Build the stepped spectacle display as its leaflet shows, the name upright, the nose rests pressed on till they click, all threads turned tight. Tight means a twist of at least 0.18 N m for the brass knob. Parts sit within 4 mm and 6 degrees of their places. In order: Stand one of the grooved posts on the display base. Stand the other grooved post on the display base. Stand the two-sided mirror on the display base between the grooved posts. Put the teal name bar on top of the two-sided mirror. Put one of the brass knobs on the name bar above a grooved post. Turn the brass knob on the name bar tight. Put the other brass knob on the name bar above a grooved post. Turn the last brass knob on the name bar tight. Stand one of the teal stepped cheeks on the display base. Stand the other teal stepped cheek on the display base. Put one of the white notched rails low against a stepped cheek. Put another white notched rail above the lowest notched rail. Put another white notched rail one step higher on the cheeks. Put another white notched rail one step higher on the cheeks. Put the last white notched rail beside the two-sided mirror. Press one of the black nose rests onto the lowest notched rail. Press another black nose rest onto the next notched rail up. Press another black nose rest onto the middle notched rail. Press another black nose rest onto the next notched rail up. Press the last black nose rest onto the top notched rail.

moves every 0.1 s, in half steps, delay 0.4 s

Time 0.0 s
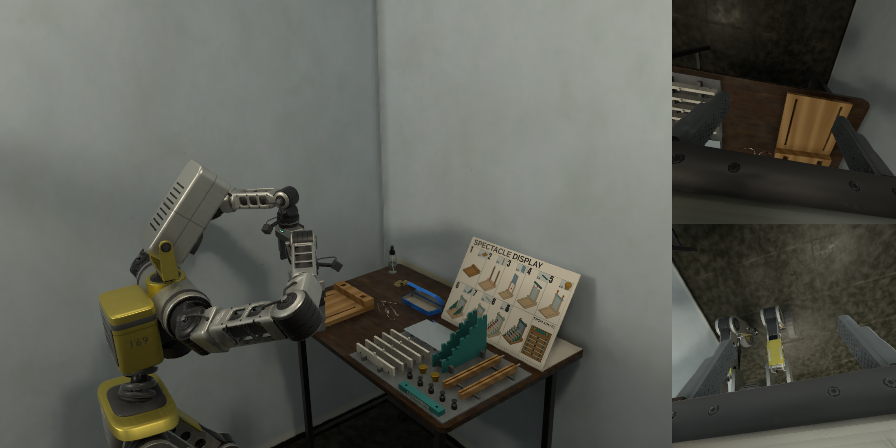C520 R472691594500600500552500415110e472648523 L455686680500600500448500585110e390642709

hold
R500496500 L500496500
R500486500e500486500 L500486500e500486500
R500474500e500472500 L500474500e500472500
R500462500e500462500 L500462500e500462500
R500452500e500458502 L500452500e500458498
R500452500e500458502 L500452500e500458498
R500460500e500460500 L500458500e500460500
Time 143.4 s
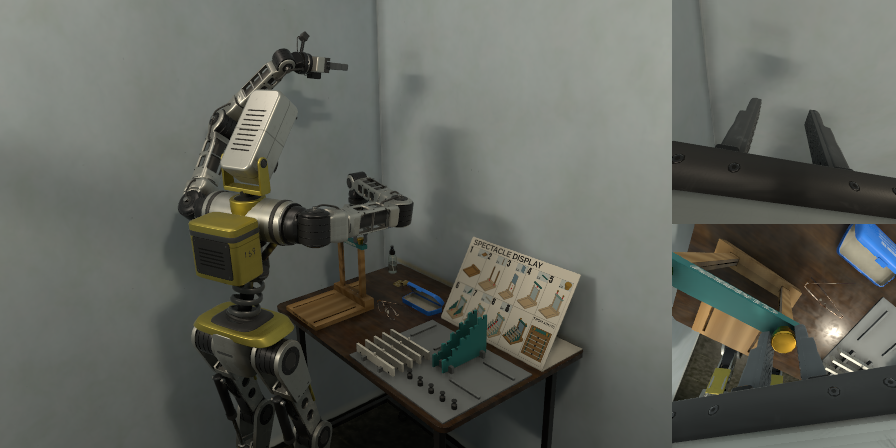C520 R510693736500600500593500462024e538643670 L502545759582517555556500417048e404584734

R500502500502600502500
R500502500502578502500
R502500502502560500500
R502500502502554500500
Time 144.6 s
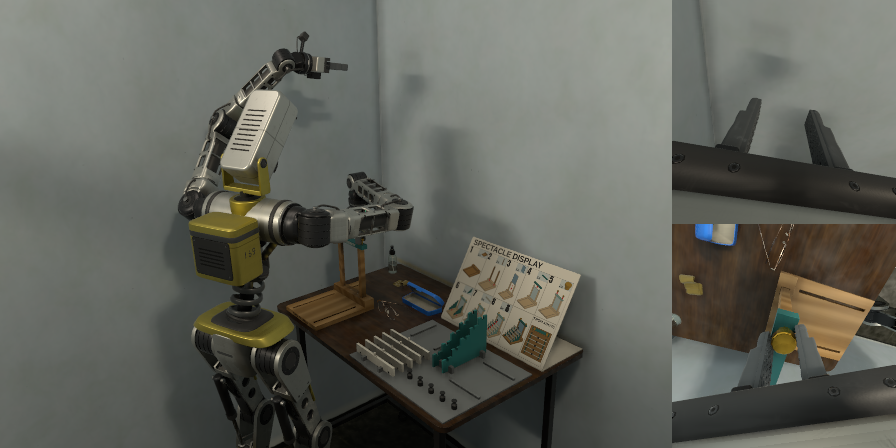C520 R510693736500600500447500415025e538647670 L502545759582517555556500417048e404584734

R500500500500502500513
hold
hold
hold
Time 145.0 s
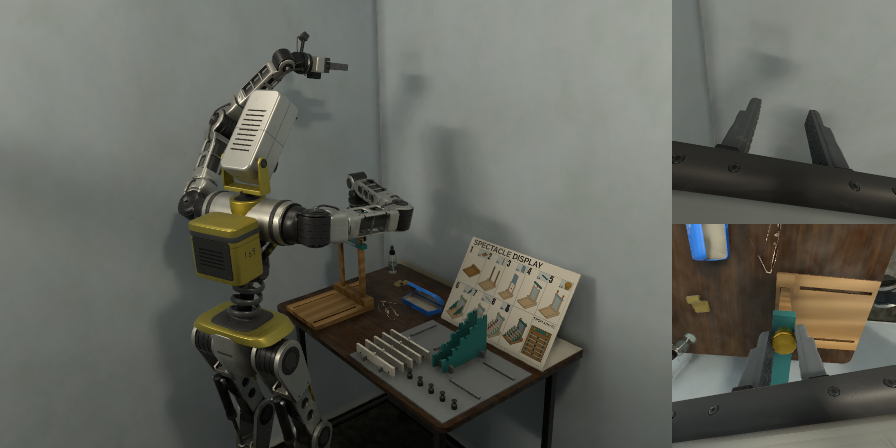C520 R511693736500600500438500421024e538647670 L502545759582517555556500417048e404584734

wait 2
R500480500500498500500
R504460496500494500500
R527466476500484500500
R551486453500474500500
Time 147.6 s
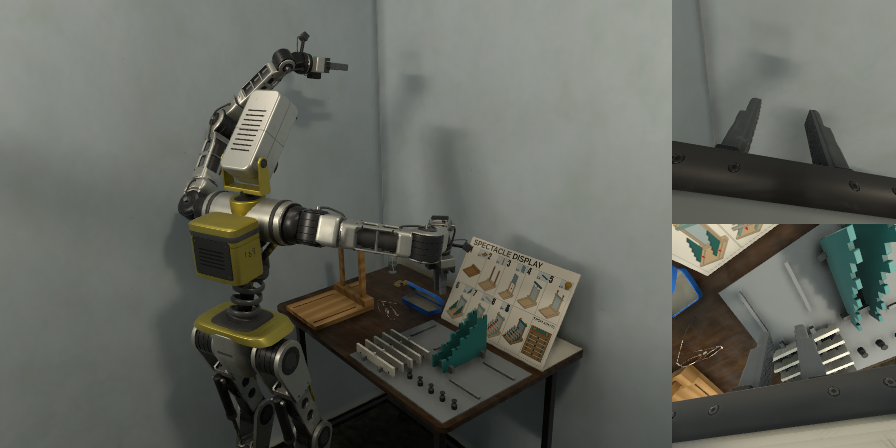C520 R572714665500600500536500407024e547643597 L502545759582517555556500417048e404584734

R511530475500488498500
hold
R500500500500500500500
hold
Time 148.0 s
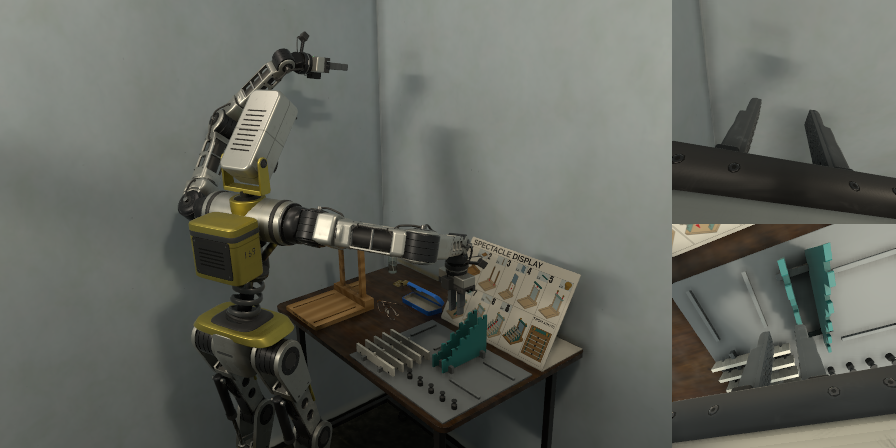C520 R579722648500600500553500415024e544641590 L502545759582517555556500417048e404584734

hold
hold
hold
R498524502
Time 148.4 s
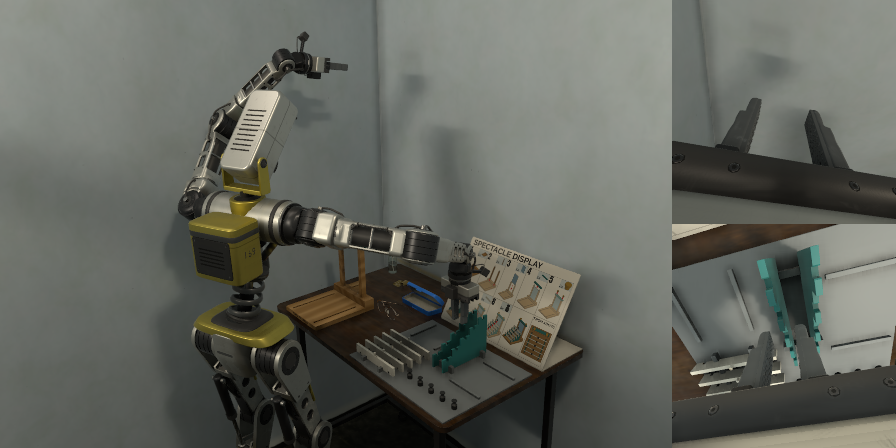C520 R580725646500600500556500417024e544641590 L502545759582517555556500417048e404584734

R498548502498500502500
R500552500
R500542500
R500532500
R500524500
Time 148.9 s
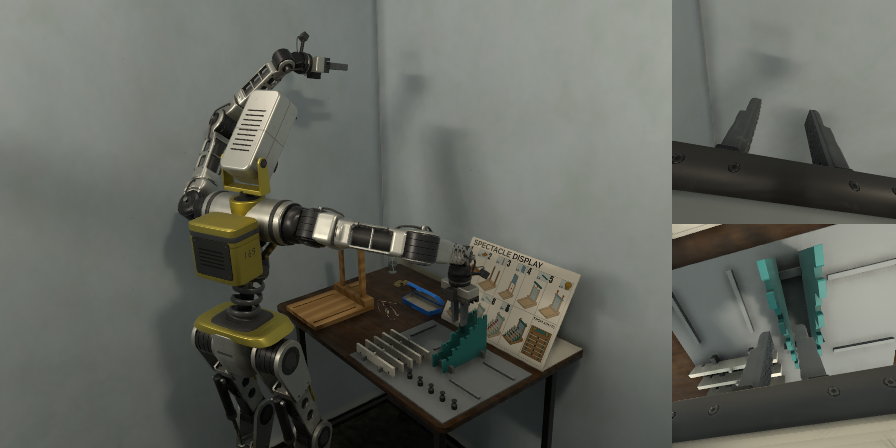C520 R580730646499600500556500417024e545643592 L502545759582517555556500417048e404584734

R500516498
R500508500
hold
hold
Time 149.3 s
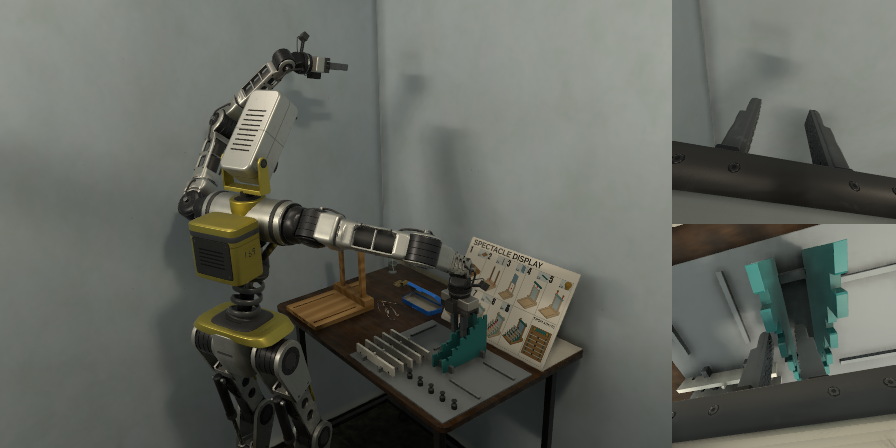C520 R580738646499600499556500417024e546646595 L502545759582517555556500417048e404584734

R500500500500500500476
hold
hold
hold
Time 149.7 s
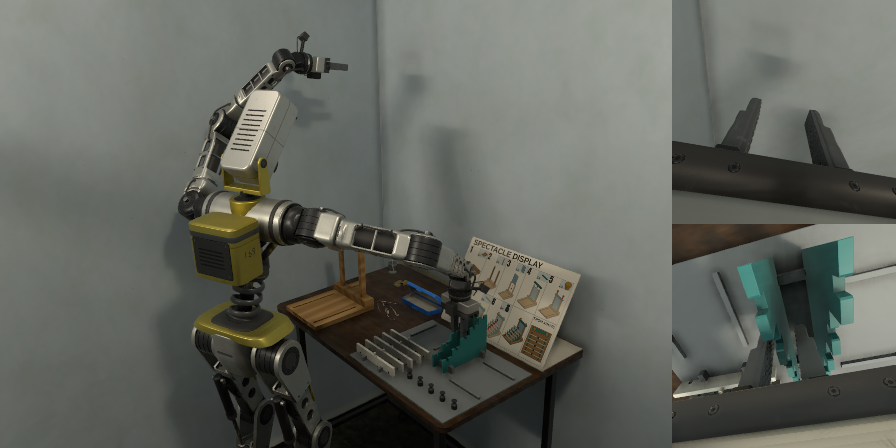C520 R580739646499600499556500417024e546646595 L502545759582517555556500417048e404584734

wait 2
R500482500
R498460502
R494434506
R485420511
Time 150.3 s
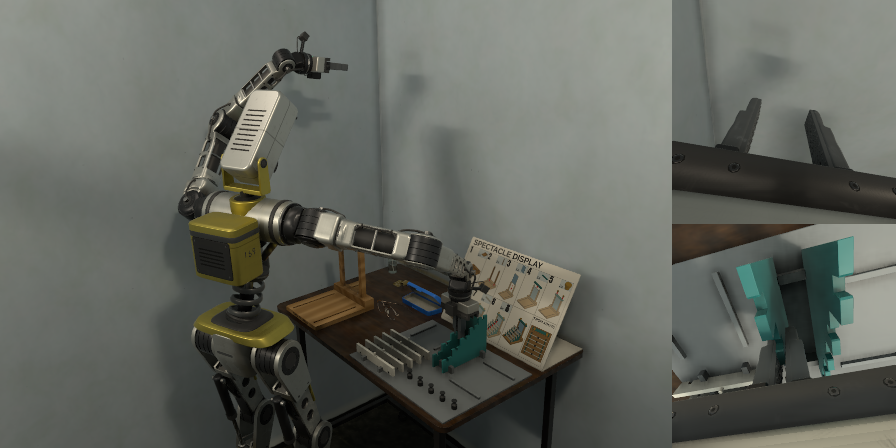C520 R580739646499600499556500417005e546646595 L503545759582517555556500417048e404584734

R458436529
R431466548
R419488561
R415498561
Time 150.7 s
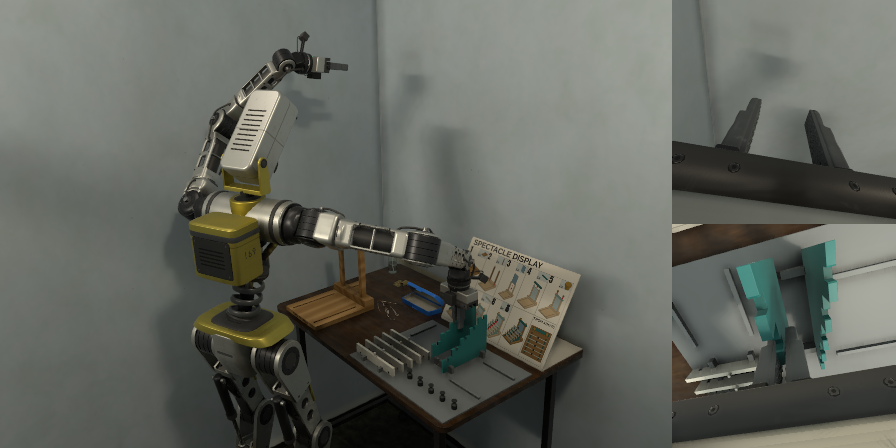C520 R578726648500600500556500417005e545641591 L503545759582517555556500417048e404584734

R415502561e516512533
R415502561
R418502563
R417504561
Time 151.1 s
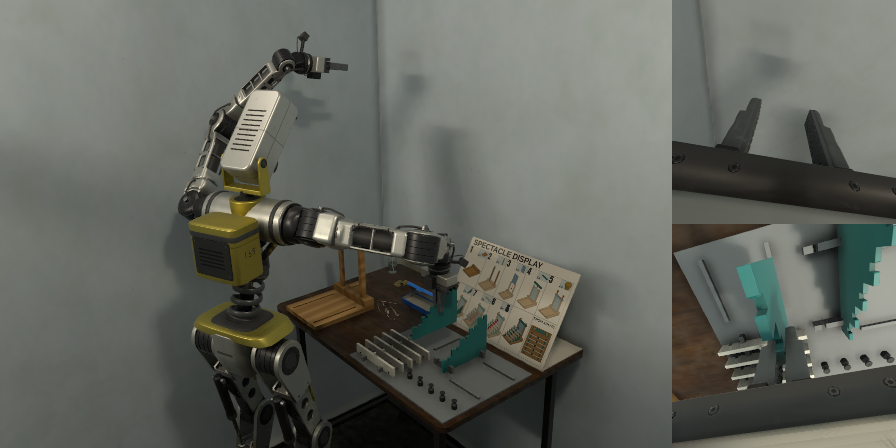C520 R561721660500600499556500417005e546643594 L502545759582517555556500417048e404584734

R418504563
R418504563
R418504563
R418502563502500500500
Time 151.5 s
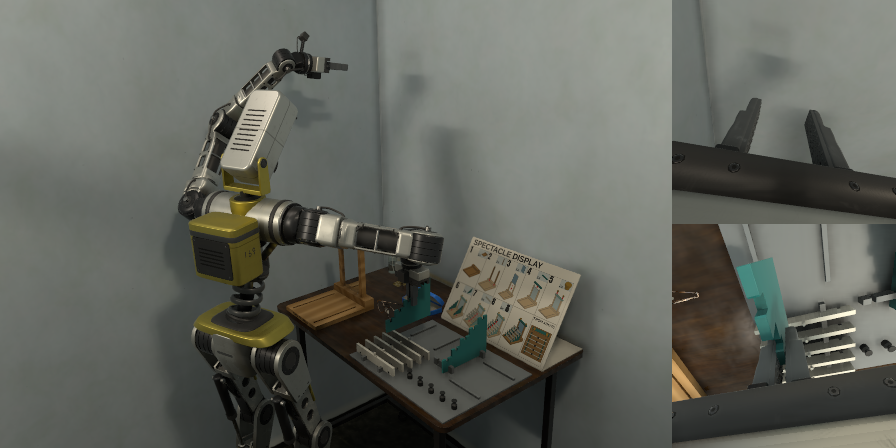C520 R543722674500600499556500417005e550648605 L502545759582517555556500417048e404584734

R420502563e495526586
R422504565
R422504567
R422502567
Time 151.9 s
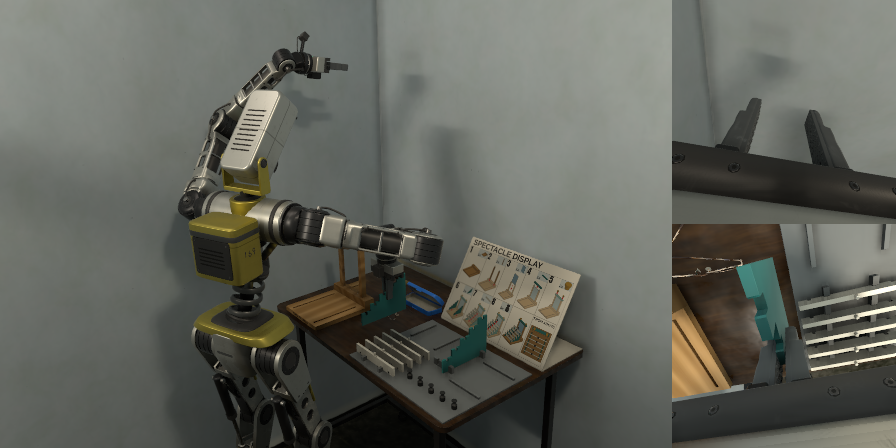C520 R525723688500600500556500417005e551655622 L502545759582517555556500417048e404584734

R422502567
R424502571
R426502573e453512591
R430502574e447506587
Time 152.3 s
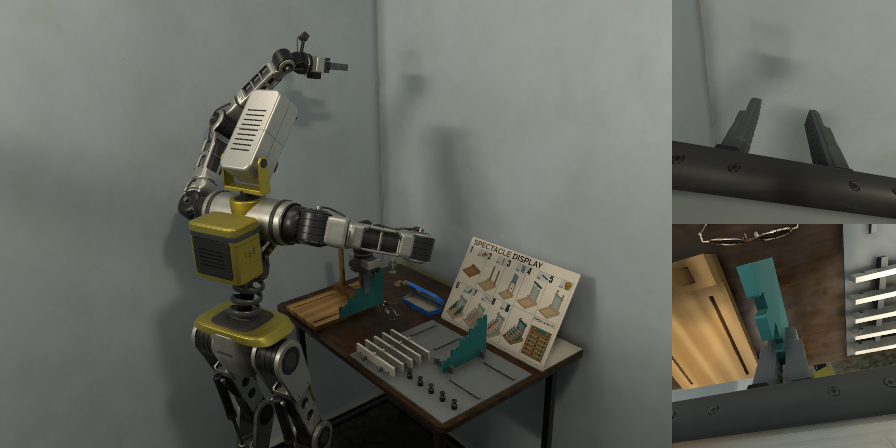C520 R507723703500600500556500417005e547662643 L502545759582517555556500417048e404584734

R432504576e441506582
R435504578
R437504582
R439504584
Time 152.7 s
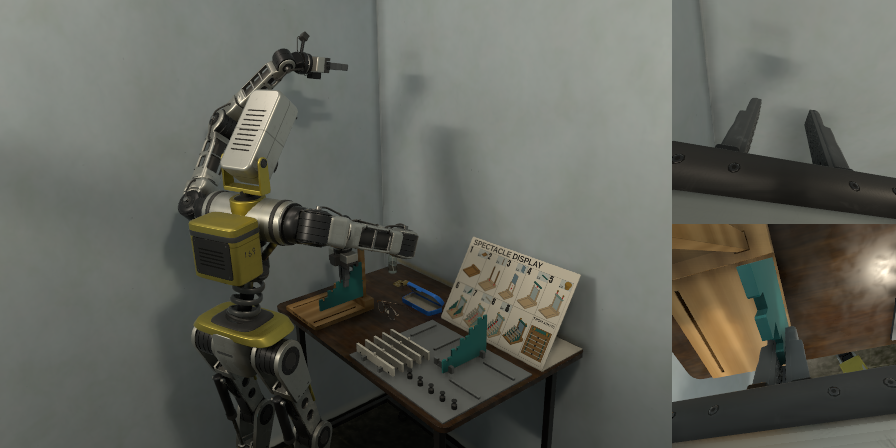C520 R491724719500600499556499417005e536665663 L502545759582517555556500417048e404584734

R443508580
R450518571
R469538546
R485552521
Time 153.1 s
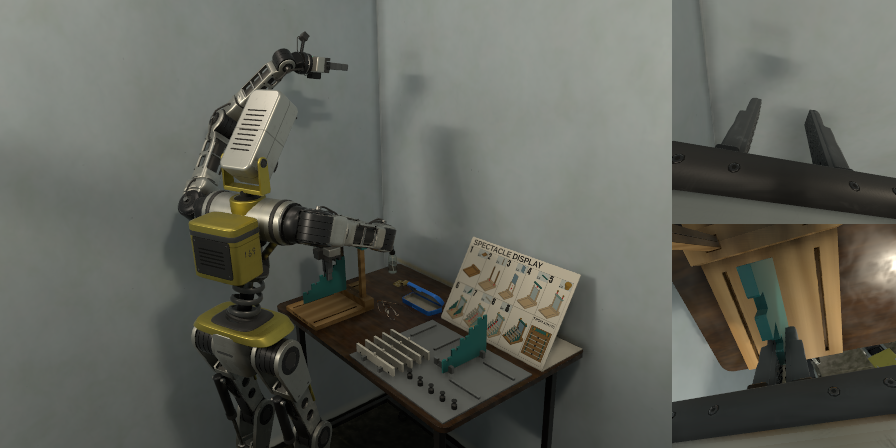C520 R477725737500600499556499417005e520666680 L502545759582517555556500417048e404584734

R496538506
hold
hold
hold
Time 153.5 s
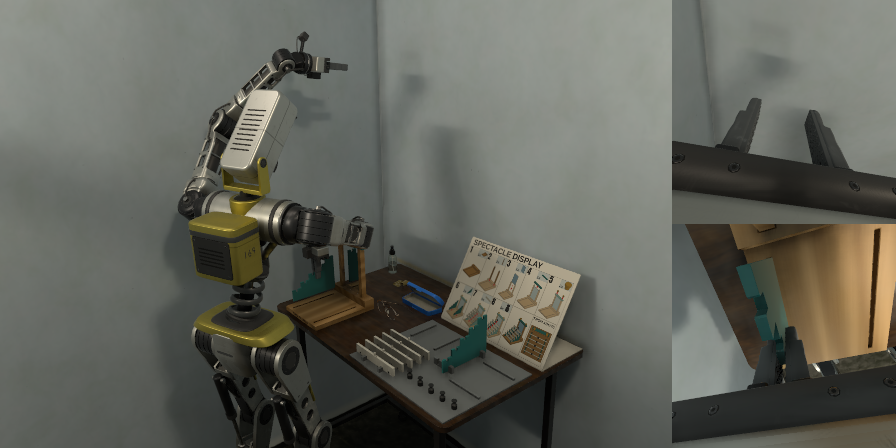C520 R469734748500600500556500417005e507668687 L502545759582517555556500417048e404584734

R502502500502500498500
R500504500504500494500
R498506498504500494500
R498506498
R500506498
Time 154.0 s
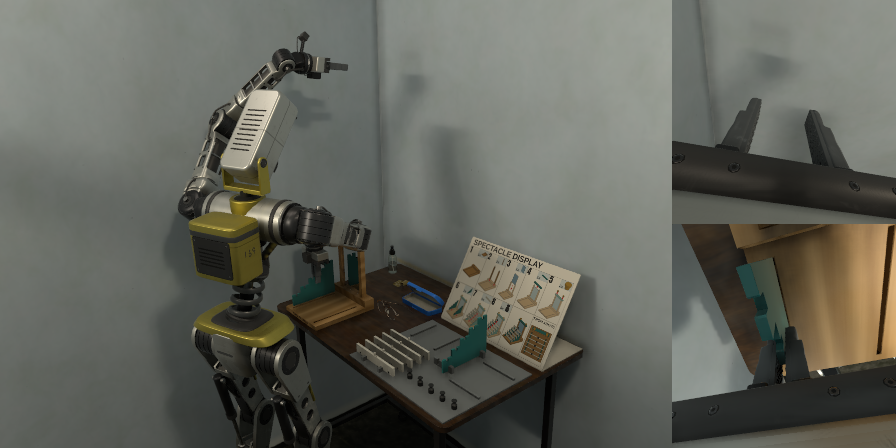C520 R469734748500600500556500417005e506669687 L502545759582517555556500417048e404584734

R500504498e500496504
R498504498498500502500
R500506500496500504500
R502508502
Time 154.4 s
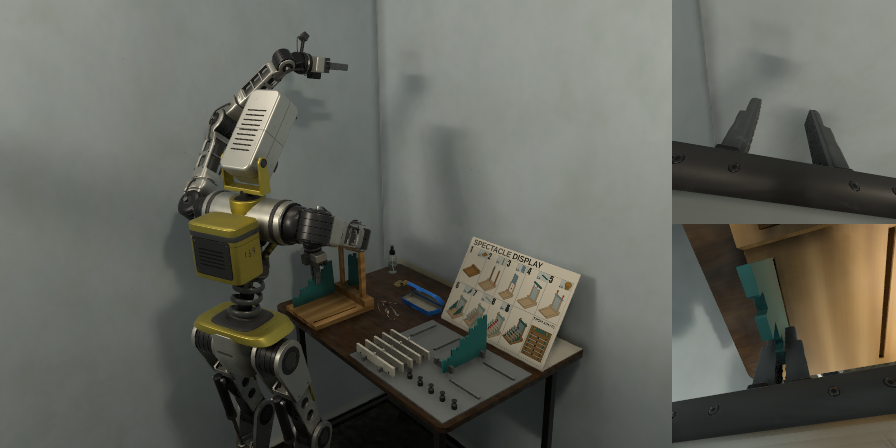C520 R469736748503600502556500417005e506669687 L502545759582517555556500417048e404584734

R502508502498500502500
R500508500
R500510500
R502508500
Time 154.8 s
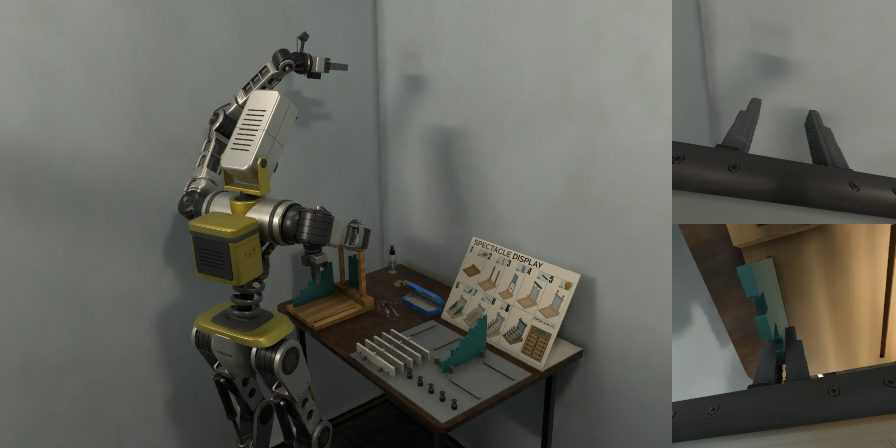C520 R469737747501600501556500417005e506669687 L502545759582517555556500417048e404584734

hold
R500502500
hold
hold
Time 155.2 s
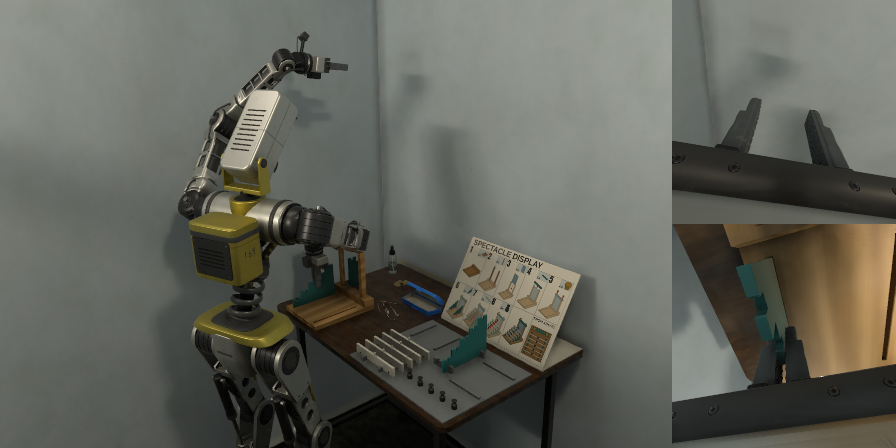C520 R469739748500600500556500417005e505670687 L502545759582517555556500417048e404584734

R500502500500500500519
hold
hold
hold
hold
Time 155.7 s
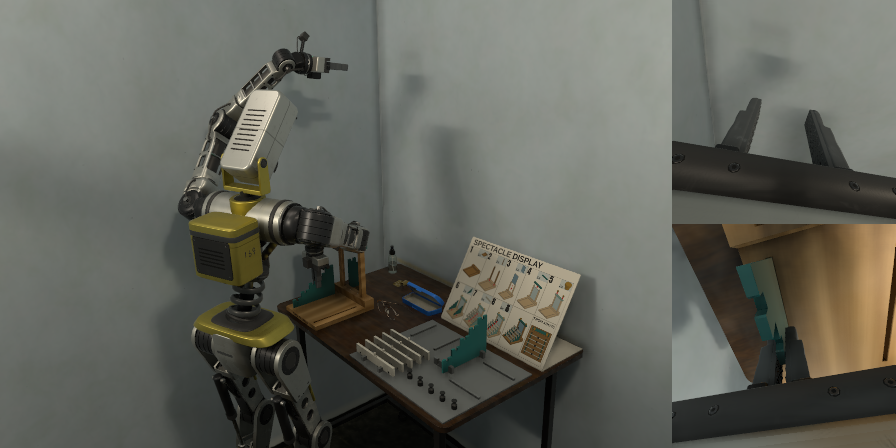C520 R469739748500600500556500417010e505670687 L502545759582517555556500417048e404584734

hold
R500480500
R500458500
R502436500
R506426496
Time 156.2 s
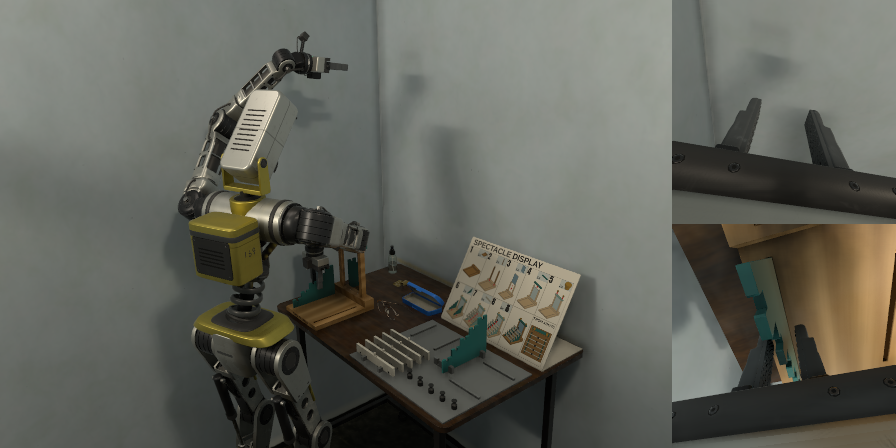C520 R469739748500600500556500417024e505670687 L502545759582517555556500417048e404584734

R528442468e555476483
R552466439500500500500e582488457
R567484422e589498439
R571496418e584502429
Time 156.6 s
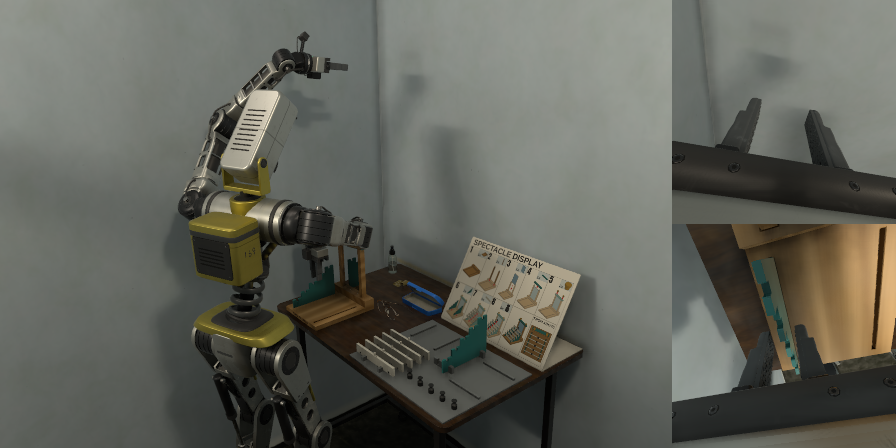C520 R469727747500600500556500417024e509665687 L502545759582517555556500417048e404584734

R571502418
R571502418
R573500418
R573500418
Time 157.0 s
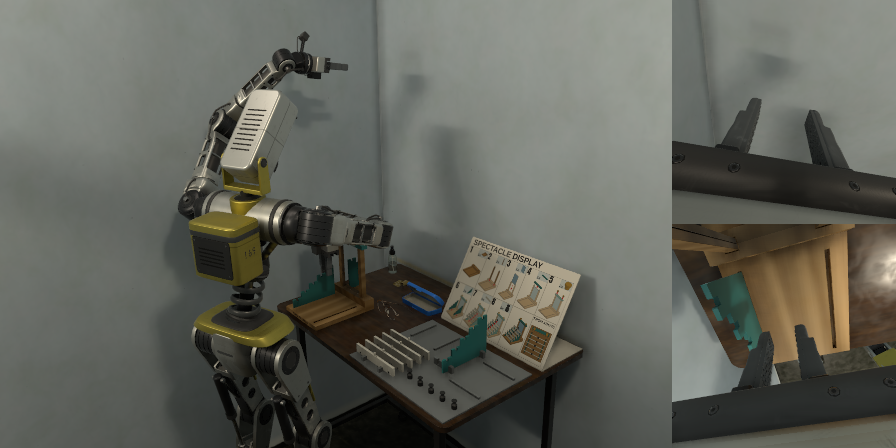C520 R483721732500600501556501417024e527664675 L503545759582517555556500417048e404584734

R573502418
R573500420e544478405
R573500422e538470404
R573500422
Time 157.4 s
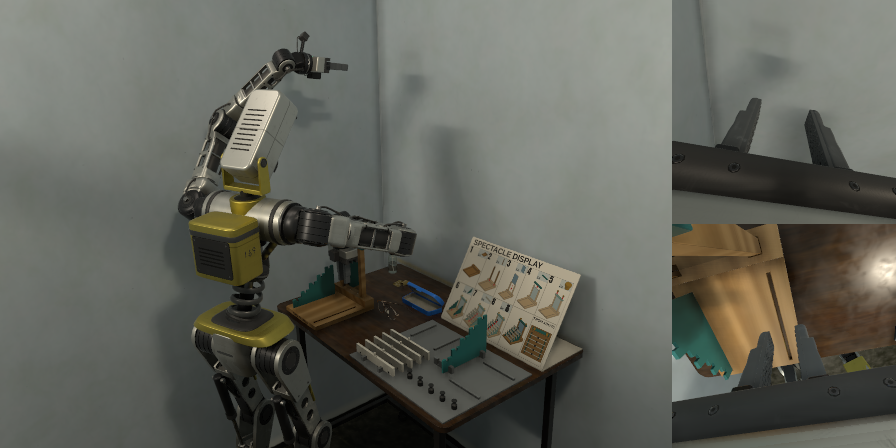C520 R499721714500600501556500417024e541663655 L502545759582517555556500417048e404584734

R575500421
R576498423
R576498423
R576500423
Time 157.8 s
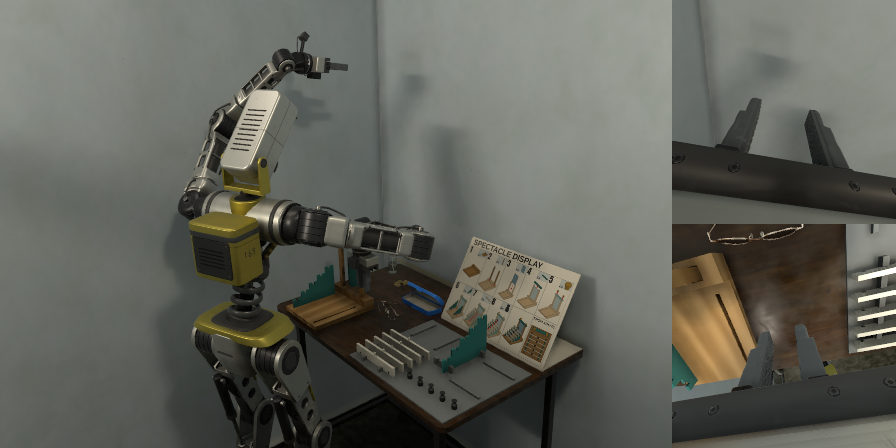C520 R515721696500600500556500417024e550658633 L502545759582517555556500417048e404584734

R578500427
R580498429
R582498429
R582498431
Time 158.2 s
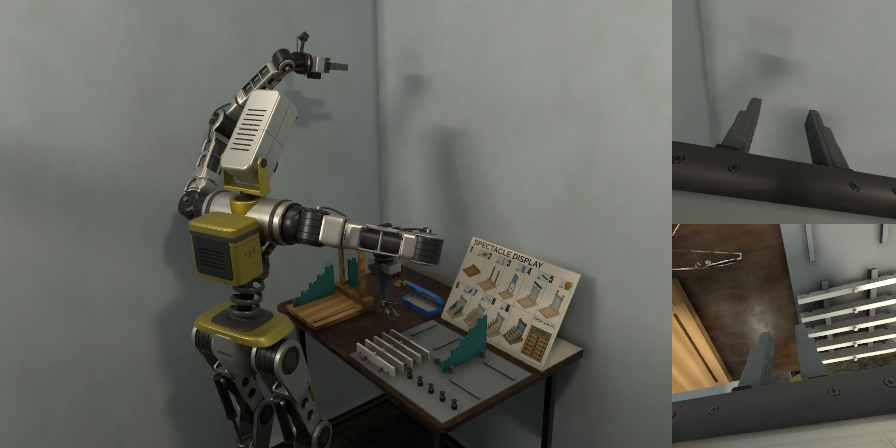C520 R531721678500600500556500417024e550651610 L502545759582517555556500417048e404584734

R584498435
R586500437
R589500439
R591498441
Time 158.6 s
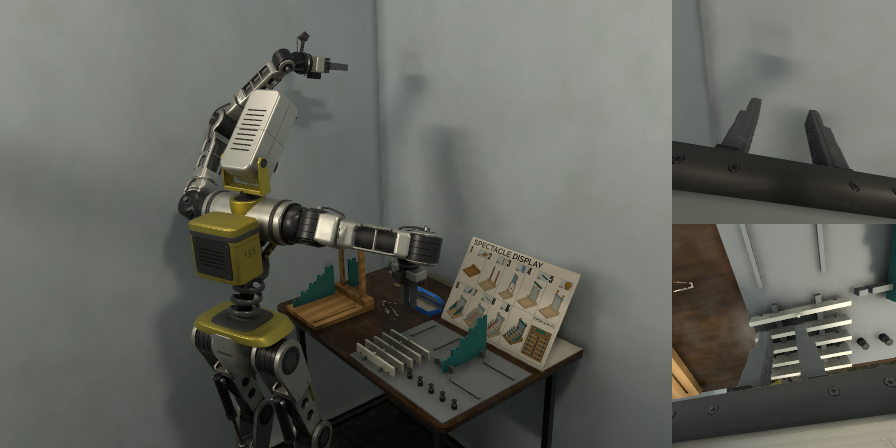C520 R549720663500600500556500417024e546643594 L502545759582517555556500417048e404584734

R591498443
R587502445
R570516456
R550526469
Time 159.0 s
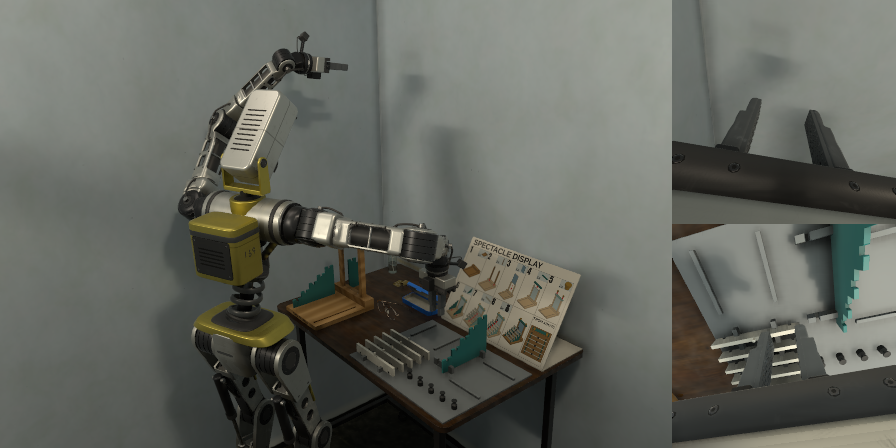C520 R569720649500600500556501417024e543638587 L502545759582517555556500417048e404584734

R525520482
R508508494
R500500500500500498500
hold
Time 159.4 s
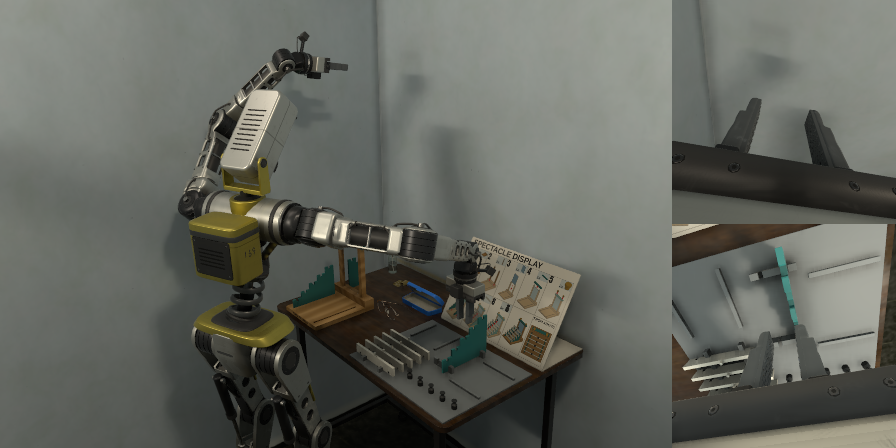C520 R585723639499600501556501417024e543639588 L502545759582517555556500417048e404584734

hold
R500528502
R500552502
R500554502
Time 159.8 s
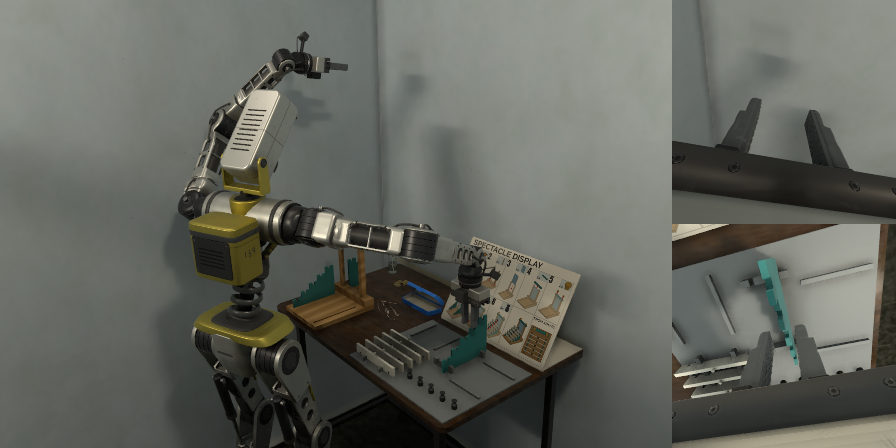C520 R585724638500600500556500417024e543639588 L502545759582517555556500417048e404584734

R500544500
R500534500
R500524500
R498516500
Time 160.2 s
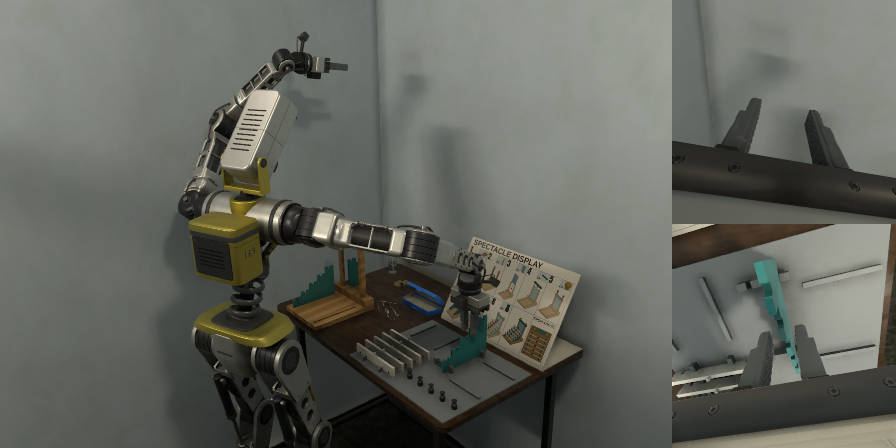C520 R586733638500600500556500417024e544642591 L503545759582517555556500417048e404584734

R500508498
R502504500
hold
hold
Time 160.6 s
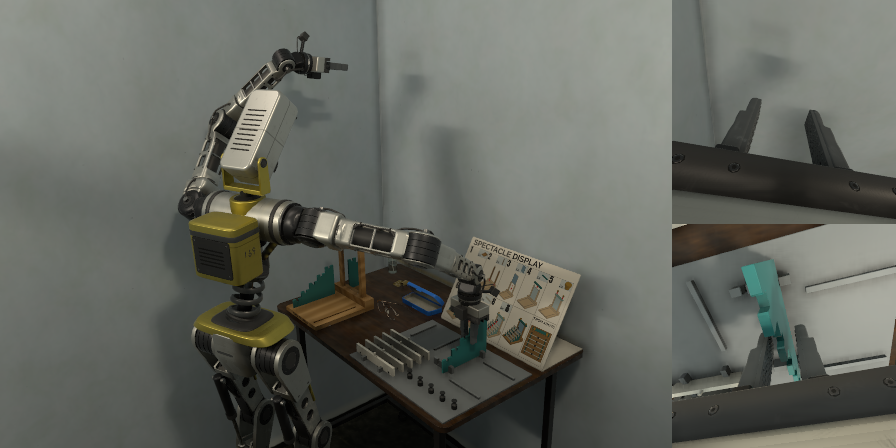C520 R585738638500600500556500417024e545644593 L503545759582517555556500417048e404584734

R498498500500500500476
hold
R500500500
hold
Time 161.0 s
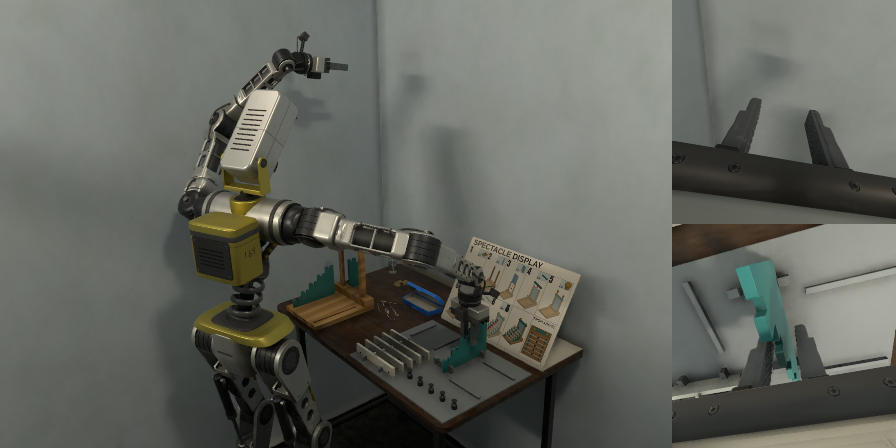C520 R586739638500600500556500417024e545644593 L502545759582517555556500417048e404584734

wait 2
R500480500
R498460502
R481446513
R457444527
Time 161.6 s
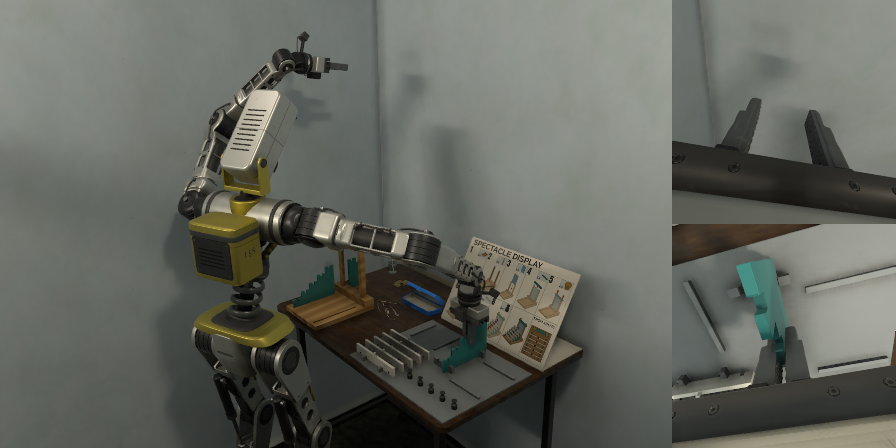C520 R585739638500600500556500417005e545644593 L502545759582517555556500417048e404584734

R434462542
R417486553
R409498557
R407500558
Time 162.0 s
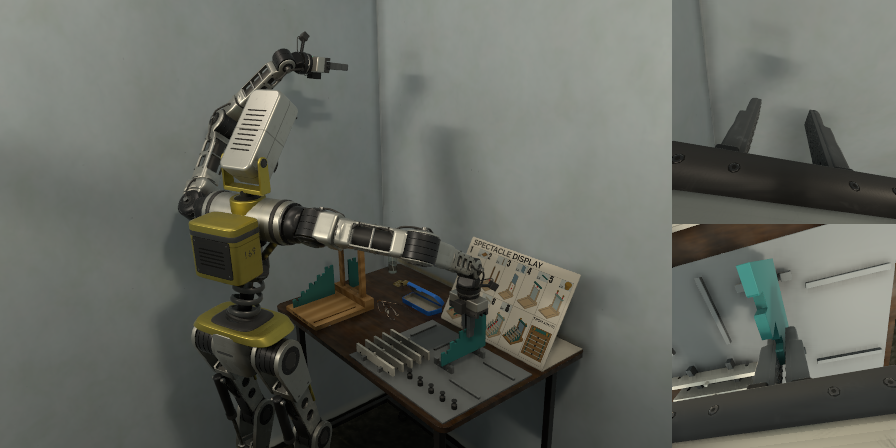C520 R581728641501600500556500417005e544640589 L503545759582517555556500417048e404584734

R407500558
R409500559e518518535
R411500559
R413498561
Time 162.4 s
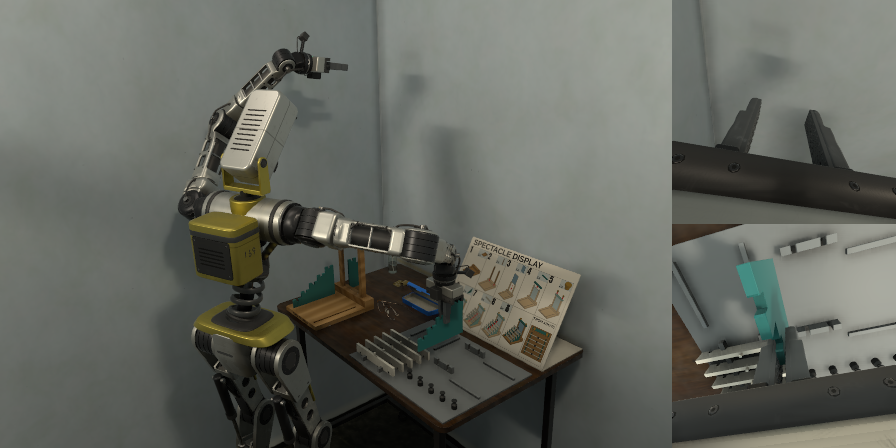C520 R564726652501600500556500417005e544641590 L503545759582517555556500417048e404584734

R411500561
R412498563
R412500563
R414500565
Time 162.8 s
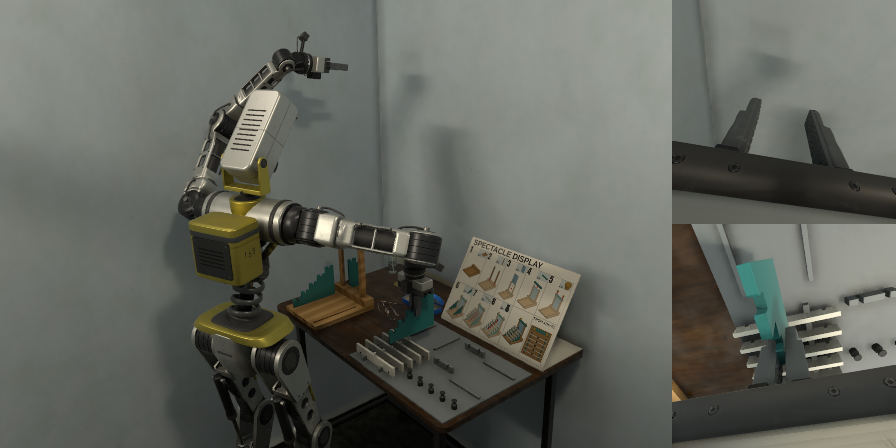C520 R544726665501600500556500417005e548646600 L502545759582517555556500417048e404584734

R416498567
R420498571
R422498575e484530603
R424498577e476524606
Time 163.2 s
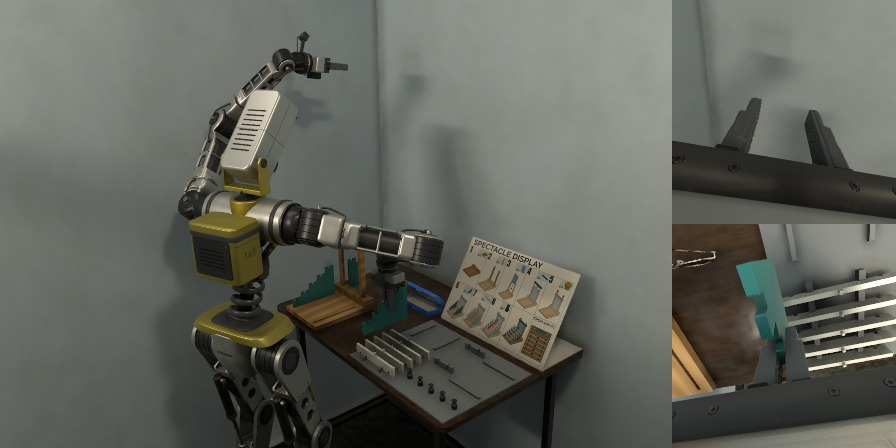C520 R522726681501600500556499417005e551655617 L502545759582517555556500417048e404584734

R429500580
R435500582
R439504582
R444514575
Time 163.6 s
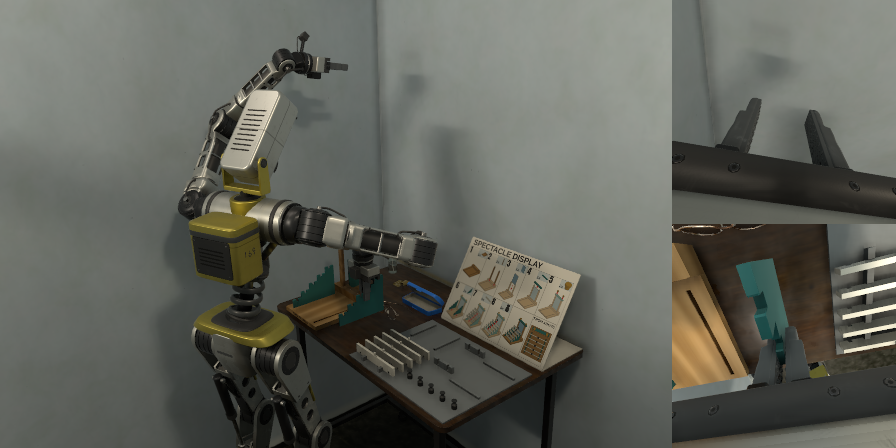C520 R507726696501600500556499417005e547662640 L503545759582517555556500417048e404584734

R463536550
R483552523
R496538506
R500512500502498500500
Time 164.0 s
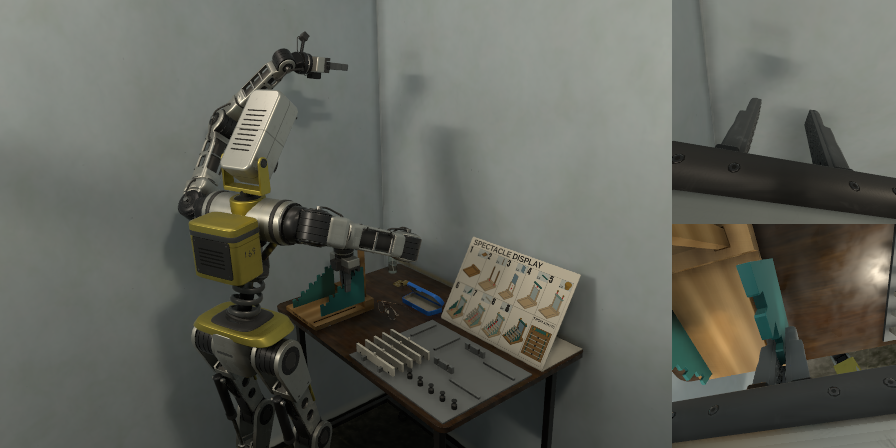C520 R493727714501600499556499417005e537667661 L502545759582517555556500417048e404584734

hold
hold
hold
R500502500502502498500
